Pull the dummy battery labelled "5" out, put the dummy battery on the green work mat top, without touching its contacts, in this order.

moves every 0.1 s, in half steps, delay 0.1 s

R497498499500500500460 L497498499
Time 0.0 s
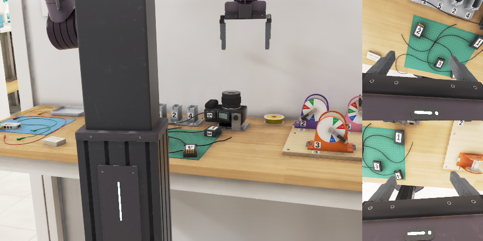C516 R542550600500600500599500483110e595456557 L460566635500600500599500483110e429528553

R493502503502502499460
R488508512502504499460
R477518527502504499500
R464528544504506498460
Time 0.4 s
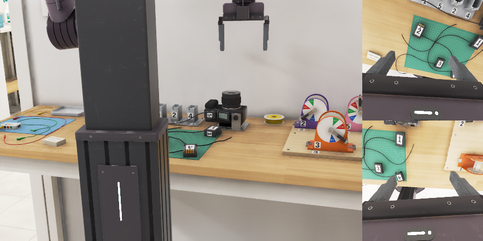C516 R539554604500600501598500480087e593457561 L460566635500600500599500483110e429528553

R454540555506508498460 L497500499
R451550562506508499466
R450556561504506500500
R453558557504506498500
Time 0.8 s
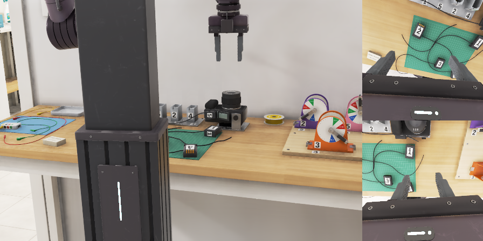C516 R528566618501600504597500475046e583464574 L460566636500600500599500483110e429528553

R455564556506508498500e437536551
R457570553506508499500e433538546
R463570546506506499500
R470566537506506499500
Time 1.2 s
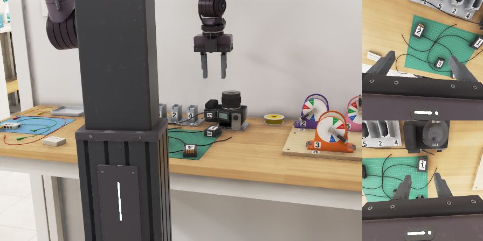C516 R520579629502600507595500470046e569473584 L460566636500600500599500483110e429528553

R481552526506506498500
R490536513504506498500
R495520504
R498506501503502501500
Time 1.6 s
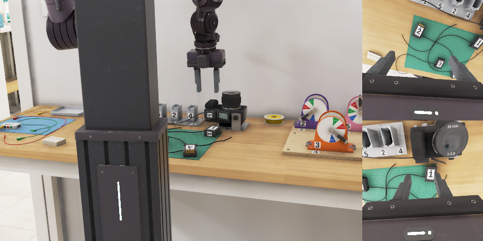C516 R517588633504600509594500466046e562479586 L460566635500600500599500483110e429528553

hold
hold
hold
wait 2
R500496496
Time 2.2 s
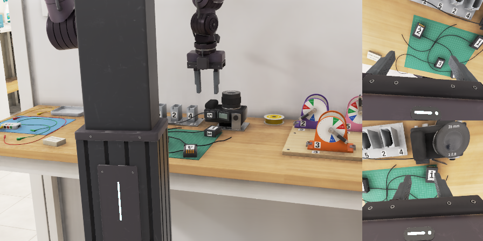C516 R517589633503599510594500466046e562479585 L460566635500600500599500483110e429528553

hold
hold
R499500498
R497508499
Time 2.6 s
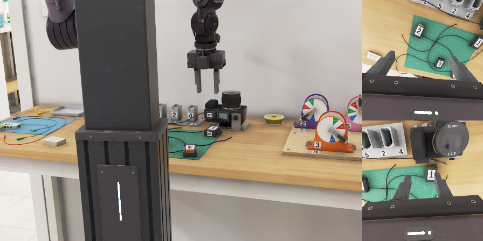C516 R517589633503599510594500465046e563479585 L460566635500600500599500483110e429528553

R500522500
R502542504
R503556507e467528503
R502560506e462530503
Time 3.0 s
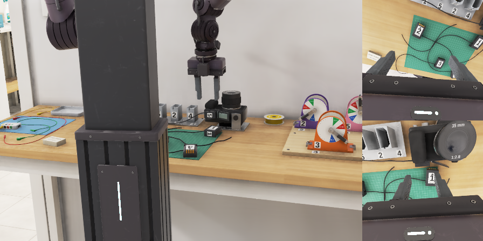C516 R518597634503599510594500465046e558483586 L460566635500600500599500483110e429528553

R502554504e465532500
R501540502e471526499
R500528500
R500520500
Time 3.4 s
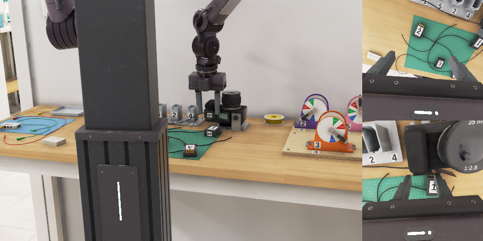C516 R518608635503599510594500466046e552489585 L460566635500600500599500483110e429528553

R502514499
R502506499
hold
hold
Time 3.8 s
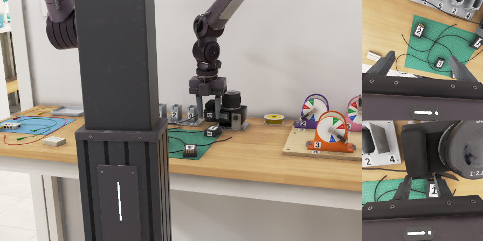C516 R518610635503599510594500466046e551490585 L460566635500600500599500483110e429528553

R499498498500500500460
R499498498500500500460
R498498496500500500460
hold
R499498498502500499490
R499498498500500500490
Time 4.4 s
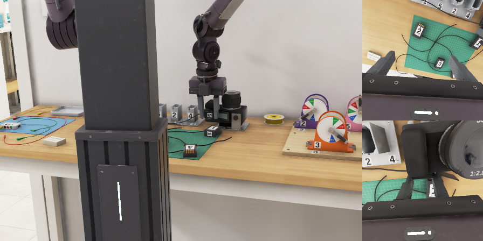C516 R518610635503599510594500466037e551490585 L460566636500600500599500483110e429528553

R498498496500500500490
R497498493
R494498485
R490498472
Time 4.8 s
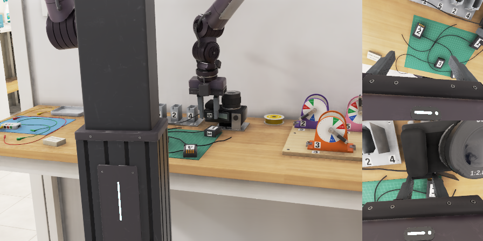C516 R518610635504599510594500465037e552490585 L460566636500600500599500483110e429528553

R485498459
R481498450
R479498446
R485498459e509500496
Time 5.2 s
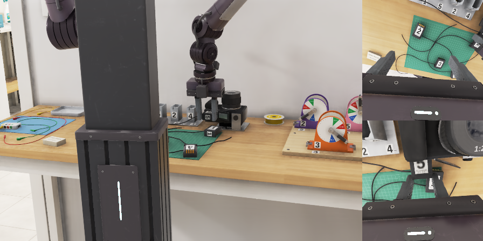C516 R515610626504599510594500465037e556491583 L460566635500600500599500483110e429528553

R490498472e503498501
R496498486
hold
hold
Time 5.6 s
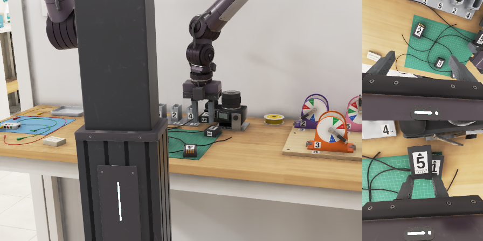C516 R513610622504599510594500466037e557490582 L460566636500600500599500483110e429528553

hold
R494496487500490500500
R490494476500478500500
R480494458500474500500
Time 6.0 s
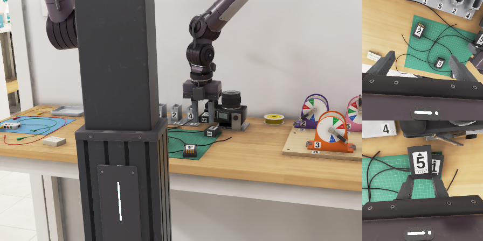C516 R512609619503599510596500473037e558490582 L460566635500600500599500483110e429528553

R473496442498472501500
R472514440500472500500e496504500
R477534451500474500500
R486540471498480501500
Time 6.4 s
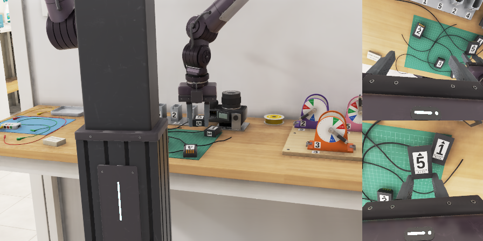C516 R507611609501599510600500492037e557491582 L460566635500600500599500483110e429528553

R495536489500488500500
R499526498500494500500
R499516498
hold
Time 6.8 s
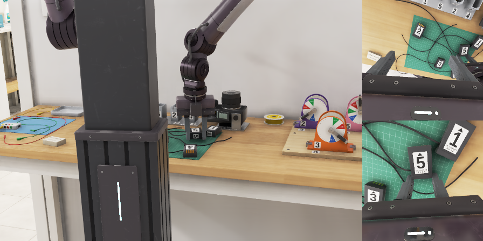C516 R506619607500600509600500500037e554494581 L460566636500600500599500483110e429528553

hold
hold
R501500497500500500513
hold
hold
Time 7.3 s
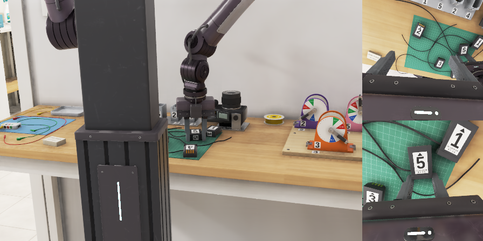C516 R506619606500600510600500500037e555494581 L460566635500600500599500483110e429528553

R499500498
R497496499
R499484498
R500466496e514478507
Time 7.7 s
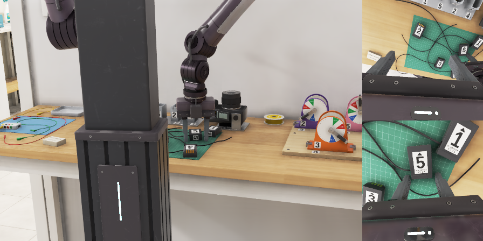C516 R506619606500600509600500500050e555494581 L460566635500600500599500483110e429528553

R500440489e526464511
R500418485e538454508
R501408476e540454502
R498414470e537458500
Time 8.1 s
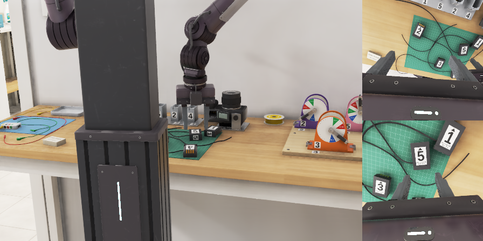C516 R506604604500600510600500500050e563484582 L460566636500600500599500483110e429528553

R497436473e524468501
R500460480
R501482491
R498494496
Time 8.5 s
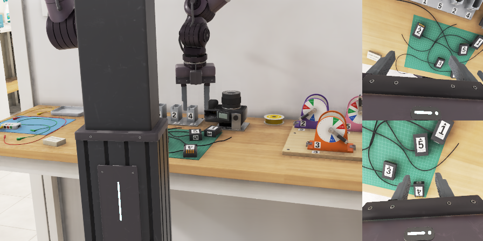C516 R506592599499600510600500500050e567480582 L460566635500600500599500483110e429528553

hold
hold
hold
hold
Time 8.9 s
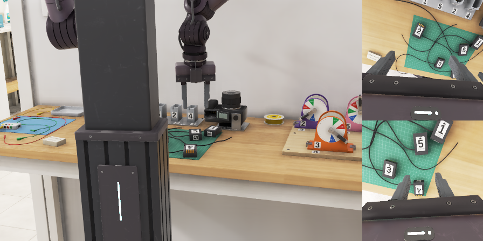C516 R506592599500600510600500500050e567480582 L460566636500600500599500483110e429528553

hold
hold
hold
hold
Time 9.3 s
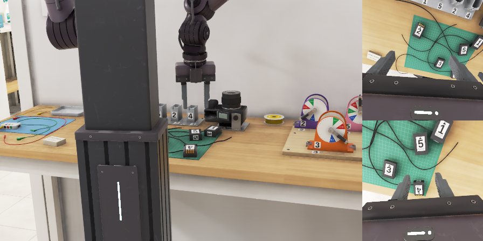C516 R506592599500600510600500500050e567480582 L460566635500600500599500483110e429528553

done
